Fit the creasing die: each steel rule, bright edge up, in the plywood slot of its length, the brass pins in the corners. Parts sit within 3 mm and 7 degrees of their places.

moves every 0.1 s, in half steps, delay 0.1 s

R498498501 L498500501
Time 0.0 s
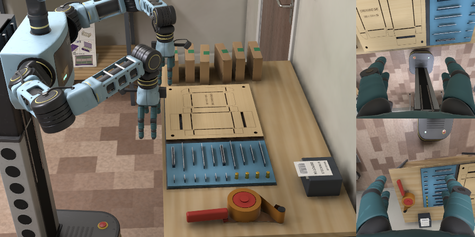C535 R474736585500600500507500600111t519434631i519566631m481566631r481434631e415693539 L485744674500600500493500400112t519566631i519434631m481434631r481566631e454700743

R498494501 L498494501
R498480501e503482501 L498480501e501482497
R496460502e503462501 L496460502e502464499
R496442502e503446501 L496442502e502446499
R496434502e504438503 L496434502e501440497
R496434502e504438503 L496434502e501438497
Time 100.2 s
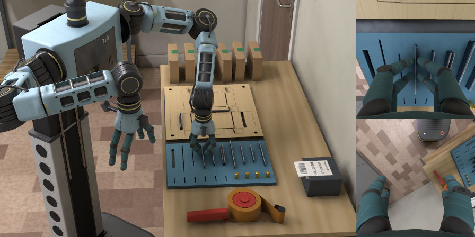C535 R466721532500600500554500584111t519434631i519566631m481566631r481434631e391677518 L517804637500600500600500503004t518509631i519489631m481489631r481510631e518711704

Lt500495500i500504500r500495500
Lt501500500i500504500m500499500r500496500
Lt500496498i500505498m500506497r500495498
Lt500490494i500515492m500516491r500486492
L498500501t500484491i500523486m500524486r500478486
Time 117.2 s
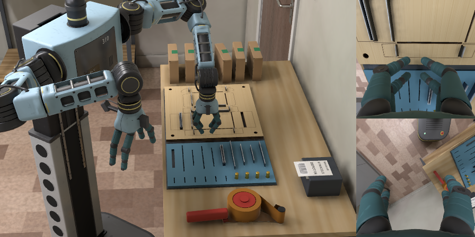C535 R466721532500600500554500584111t519434631i519566631m481566631r481434631e391678518 L523798660500600501600500503020t519518631i519482631m481482631r481518631e510703724

L554498386
L546502397
L535506423
L523512450
L512516476
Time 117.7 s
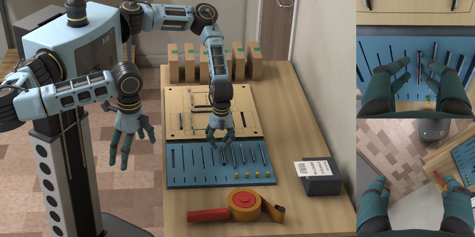C535 R466721532500600500554500584111t519434631i519566631m481566631r481434631e391678518 L533798639499600501600501503020t519518631i519482631m481482631r481518631e519707703

L504516491
hold
L498506501
hold
hold
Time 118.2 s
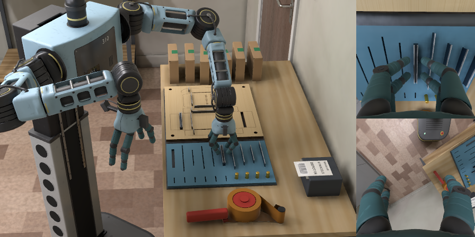C535 R466721532500600500554500584111t519434631i519566631m481566631r481434631e391678518 L535801634500600500600500503020t519518631i519482631m481482631r481518631e520708700

hold
L498506501
L498512501t500495500i500506500m500506500r500496501
L498518501
L499518503t500495500i500506500m500506500r500496500
L499516503t500495500i500506500m500506500r500495500e502500490
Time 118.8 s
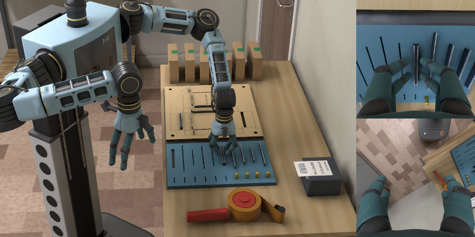C535 R466721532500600500554500584111t519434631i519566631m481566631r481434631e391678518 L535803634500600500600500503013t519514631i519485631m481485631r481516631e520709699

L498512501t500495500i500506500m500506500r500494500e502500490
Lt500497500i500503500m500506500
Lt500499499i500503499m500503499r500499499
Lt500490495i500515492m500515492r500487493
Lt500482491i500527484m500527484r500474485
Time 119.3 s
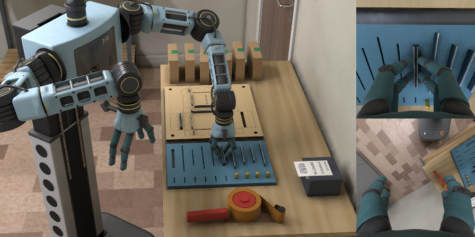C535 R466721532500600500554500584111t519434631i519566631m481566631r481434631e391677518 L535805634500600500600500503006t519511632i519489632m481490632r481512632e520709698

Lt500477487i500534477m500533477r500467479
Li500533479
Lr500469480
hold
L499498503
L499494503
L499480503
L500462504
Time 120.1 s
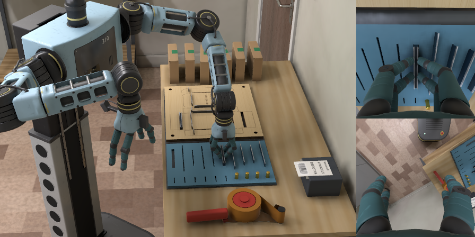C535 R466721532500600500554500584111t519434631i519566631m481566631r481434631e391677518 L535805634500600500600500503002t519510630i519491631m481491631r481510630e520709698

L508448520
L519444544
L533456580
L545470608
L551484629
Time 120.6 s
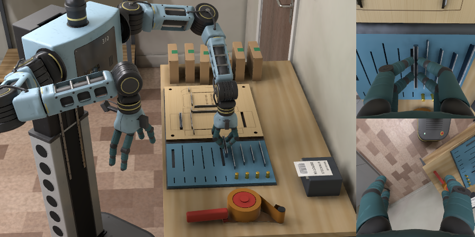C535 R466721532500600500554500584111t519434631i519566631m481566631r481434631e391677518 L537797638500600500600500503002t519510630i519491631m481491631r481510630e519705705

L556492638
L557496640
L557498640
L557500640
L555500636
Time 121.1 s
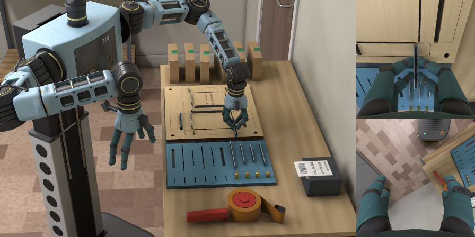C535 R466721532500600500554500584111t519434631i519566631m481566631r481434631e391677518 L549795666500600499600500503002t519510630i519491631m481491631r481510630e511703722

L550504623
L542510602
L526518568
L512522536e504500495
L503520514
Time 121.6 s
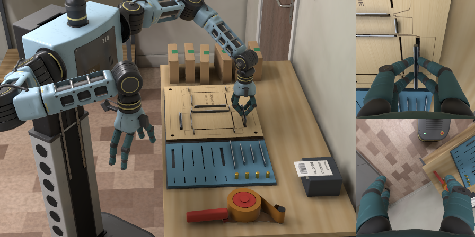C535 R466720532500600500554500584111t519434631i519566631m481566631r481434631e391677518 L559796690500600500600500503002t519510630i519491631m481491631r481510630e506702729

L500516504
L498510501
hold
hold
hold
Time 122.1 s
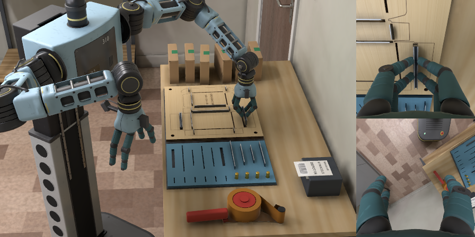C535 R466721532500600500554500584111t519434631i519566631m481566631r481434631e391678518 L560800691500600500600500503002t519510630i519491631m481491631r481510630e507702728

hold
hold
hold
L496496497
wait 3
L497502499
L496506497500502500500
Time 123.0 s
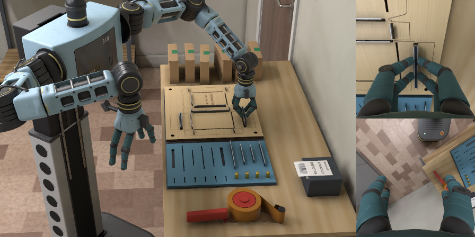C535 R466721532500600500554500584111t519434631i519566631m481566631r481434631e391678519 L560800691500600500600500503002t519510630i519491631m481491631r481510630e507702727

L496508497
L497510499t500479489i500533478
L498510501
L498512501
L497512499
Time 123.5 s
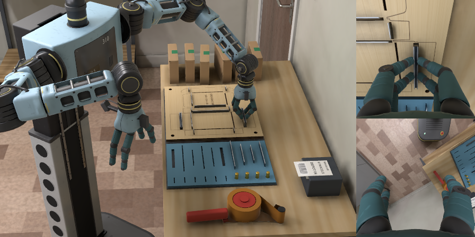C535 R466721532500600500554500584111t519434631i519566631m481566631r481434631e391678518 L560802691500600500600500502002t519510630i519491631m481491631r481510630e508703727

L497512499
hold
hold
hold
hold
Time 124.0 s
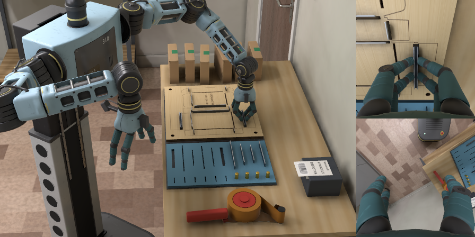C535 R466721532500600500554500584111t519434631i519566631m481566631r481434631e391678518 L560804691500600500600500502002t519510630i519491631m481491631r481510630e508704726

L497500499t500489495i500518491m500518491r500483492
Lt500499500i500499500m500499500r500499500
Lt500502500i500498500m500498500r500502500
L498496501t500504500i500496500m500496500r500504500
L497484499t500506500i500494500m500493500r500506500
L495470496t500502500i500498500m500497500r500502500
L490460472i500498500m500498500
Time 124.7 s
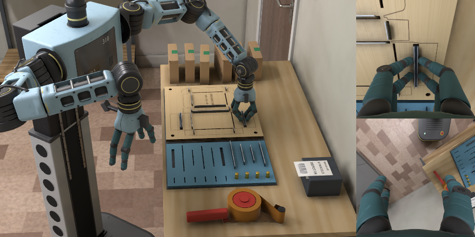C535 R466721532500600500554500584111t519434631i519566631m481566631r481434631e391678518 L560804691500600500600500502011t519514631i519487631m481487631r481514631e508704726

L479460443t500499500
L471470409
L463482386
L459492373
L457496369
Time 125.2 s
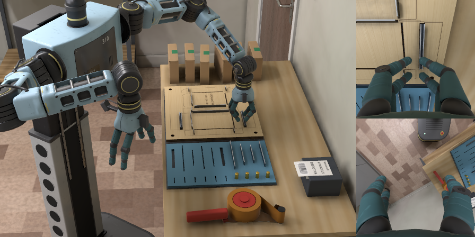C535 R466720532500600500554500584111t519434631i519566631m481566631r481434631e391678519 L556798679500600500600500502013t519515631i519485631m481485631r481515631e509702725

L456498367500498500500t500501500e538504431
L457498369
L460498375
L461502387
L471506414
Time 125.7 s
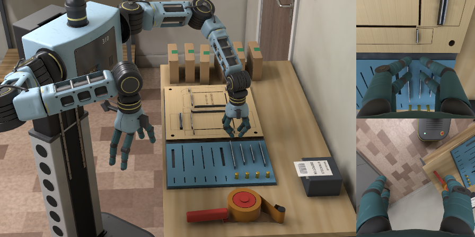C535 R466721532500600500554500584111t519434631i519566631m481566631r481434631e391677518 L548797652500600501600500503014t519515631i519485631m481485631r481515631e517704711

L478512441
L488516468
L494516488
L496512497
hold
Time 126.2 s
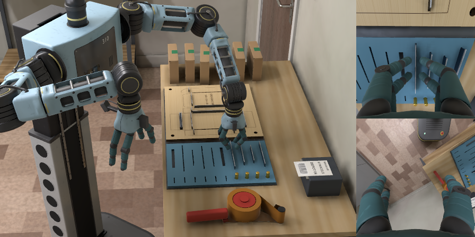C535 R466721532500600500554500584111t519434631i519566631m481566631r481434631e391677518 L544800640500600501600500503014t519515631i519485631m481485631r481515631e519707702

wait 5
L499498503
hold
hold
hold
L498506501
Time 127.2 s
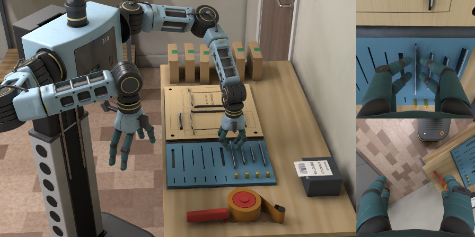C535 R466721532500600500554500584111t519434631i519566631m481566631r481434631e391677518 L544801640500600500600500503014t519515631i519485631m481485631r481515631e519707702

L499514503t500496500i500506500m500506500r500495500
L499520503
L499520503t500496500i500506500m500506500r500495500
L498516501t500496500i500506499m500506499r500495500
L498512501t500496500i500506499m500506499r500495500
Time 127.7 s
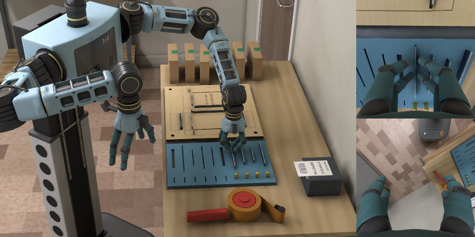C535 R466721532500600500554500584111t519434631i519566631m481566631r481434631e391677518 L544803640500600500600500503006t519512631i519490631m481490632r481511631e519708701

Lt500496500i500505500m500505500r500495500
Lt500496500i500499500m500499500r500500499
Lt500495498i500508496m500509496r500490496
Lt500490495i500518490m500519490r500481490
L498498501t500486491i500526484m500526484r500475485
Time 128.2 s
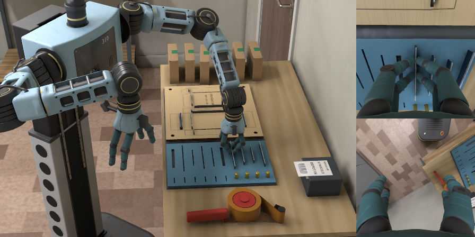C535 R466721532500600500554500584111t519434631i519566631m481566631r481434631e391677518 L544805640500600500600500503000t519508631i519493631m481493631r481508631e519709700

L498494501r500476486
L498480501i500524486
L499464503500502500500t500487493i500523486
L496454509500512500500
L494452519500524500500
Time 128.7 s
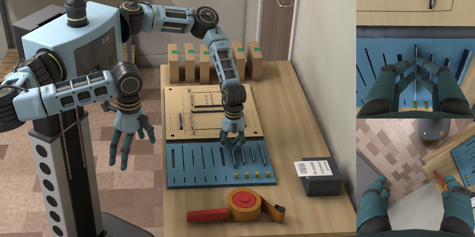C535 R466721532500600500554500584111t519434631i519566631m481566631r481434631e391677518 L544802640500600500600500503000t519507630i519495630m481494631r481507631e519708701

L491460530500538500500
L492470536500546500500
L489482540500550500500
L489488540500550500500
L490492541500552500500
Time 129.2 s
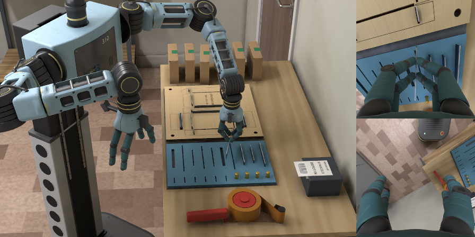C535 R466721532500600500554500584111t519434631i519566631m481566631r481434631e391677518 L543795646500600500597500476000t519507630i519495630m481494631r481507631e518704709

L489494540500552500500
L489498540501552502500e488488529
L489498540501550502500e489486526
L489500540501550502500
L489498540500550500500
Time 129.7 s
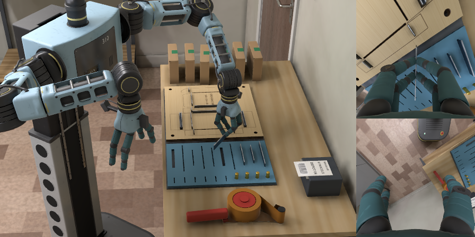C535 R466721532500600500554500584111t519434631i519566631m481566631r481434631e391677518 L541795654500600500582500443000t519507630i519495630m481494631r481507631e515702715

L489498540500552500500
L490498541500552500500
L490498541500552500500
L489500540500552500500
L489500540500552500500
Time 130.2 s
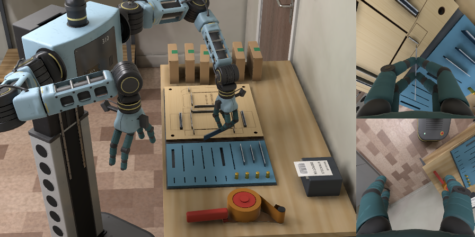C535 R466721532500600500554500584111t519434631i519566631m481566631r481434631e391677518 L539795662500600500556500417000t519507630i519495630m481494631r481507631e511701722

L489500540500552500500
L489500540500550500500
L489502540500550500500
L489506540500550500500
L488510538500550500500
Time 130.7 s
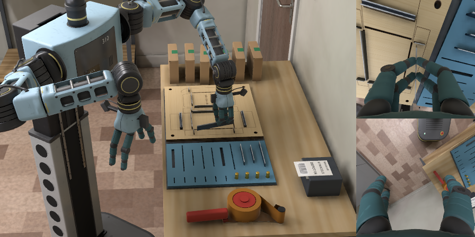C535 R466721532500600500554500584111t519434631i519566631m481566631r481434631e391677518 L537795670500600500524500403000t519507630i519495630m481494631r481507631e507701728

L492516529500536500500
L493522517500522500500
L497522508
L496518502
L498512501
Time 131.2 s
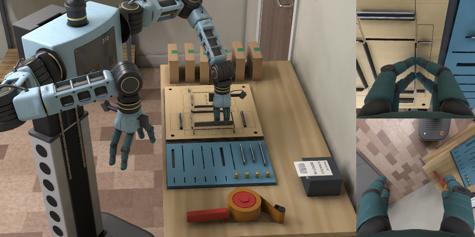C535 R466721532500600500554500584111t519434631i519566631m481566631r481434631e391677518 L537799675500600500504500400000t519507630i519495630m481494631r481507631e505701730

Lt500488494m500525484
hold
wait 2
L498500501
L498504501500498500500
L498508501
